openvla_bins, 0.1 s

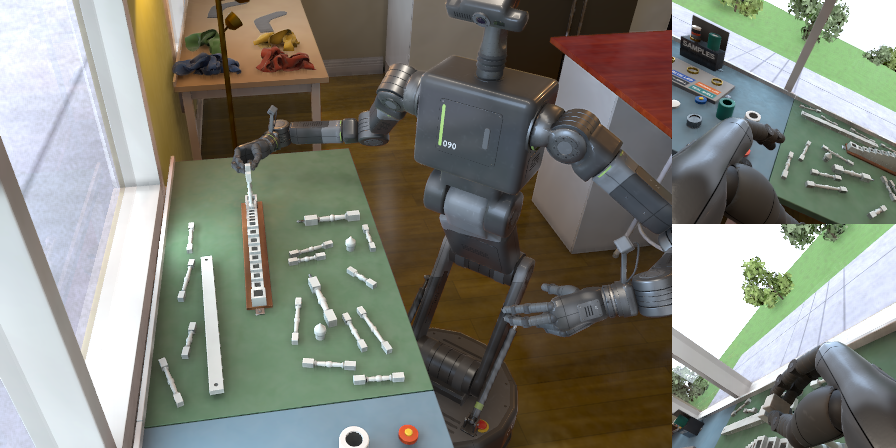R -259 -167 1764, 12 65 -75, -99 8 -9, 10, tips 15 34 124, 24 58 125, 6 59 125, -11 43 56, -22 42 51. L 376 149 1172, -55 1 84, 78 -37 51, 96, tips 15 12 123, 23 -106 124, 6 -106 125, -10 -40 66, -22 -39 60. Base. Camera 1893, 0 -80 -59

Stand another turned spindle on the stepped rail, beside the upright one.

128 129 128 128 128 128 0 128 132 126 128 126 127 128 125 127 128 128 128 128 128 128 128 128 128 128 128 128 255 128 128 128 128 128 128 128 128 128 128 128 128 128 128 128 128 128 128
